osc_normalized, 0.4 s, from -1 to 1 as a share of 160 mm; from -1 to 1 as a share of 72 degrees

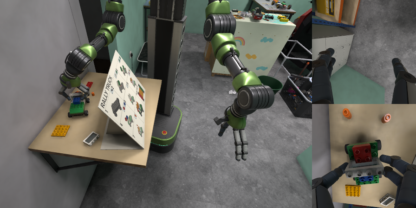R 583 -264 60, 0 -1 -100, -48 88 0, 56, tips 0 -39 137, 12 41 139, -12 27 134. L 619 500 105, 31 16 -94, -83 -43 -34, 126, tips 0 75 145, 12 -74 147, -12 -74 147. Base. Camera 1073 328 662, -69 -22 -69, -34 94 4

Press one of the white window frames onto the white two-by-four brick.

[-0.004, 0.004, 0.122, 0.000, 0.000, 0.000, -0.23, 0.000, -0.075, 0.042, 0.000, 0.036, 0.037, 0.000, 0.111, 0.077, -0.003, 0.001, 0.001, 0.000, 0.000, 0.000, -1.00, 0.000, 0.000, 0.000, 0.000, 0.000, 0.000, 0.000, 0.000, 0.000, 0.000, 0.000, 0.000]
